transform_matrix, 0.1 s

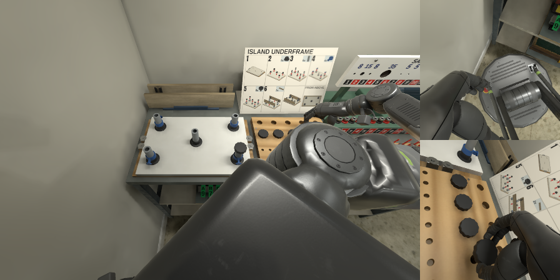R 27 -673 911, 0 0 -100, 100 6 0, 38, tips 15 19 124, 24 72 125, 6 72 125, -9 40 61, -20 39 54. L 100 145 789, -61 -35 -71, -75 -2 66, 96, tips 15 12 123, 21 -106 124, 4 -106 125, -13 -107 122, -28 -104 102. Base. Head -46 54. Camera 43 -55 1417, 40 -42 -81, -72 -69 1
right matrix: -0.059 0.998 -0.003 0.027 0.998 0.059 0.001 -0.673 0.001 -0.003 -1.000 0.911; gripper: 0.038; thumb: 0.015 0.019 0.124; index: 0.024 0.072 0.125; middle: 0.006 0.072 0.125; ring: -0.009 0.040 0.061; little: -0.020 0.039 0.054
left matrix: 0.249 -0.754 -0.608 0.100 -0.935 -0.023 -0.355 0.145 0.253 0.656 -0.711 0.789; gripper: 0.096; thumb: 0.015 0.012 0.123; index: 0.021 -0.106 0.124; middle: 0.004 -0.106 0.125; ring: -0.013 -0.107 0.122; little: -0.028 -0.104 0.102
base: 0.000 0.000 0.000
head: -0.803 0.942

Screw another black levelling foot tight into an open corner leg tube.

right matrix: -0.189 0.982 -0.002 0.050 0.982 0.189 0.001 -0.642 0.002 -0.002 -1.000 0.929; gripper: 0.023; thumb: 0.016 0.037 0.121; index: 0.023 0.063 0.124; middle: 0.006 0.063 0.123; ring: -0.010 0.040 0.060; little: -0.021 0.040 0.053
left matrix: 0.250 -0.754 -0.608 0.101 -0.934 -0.023 -0.356 0.145 0.254 0.657 -0.710 0.789
head: -0.801 0.939
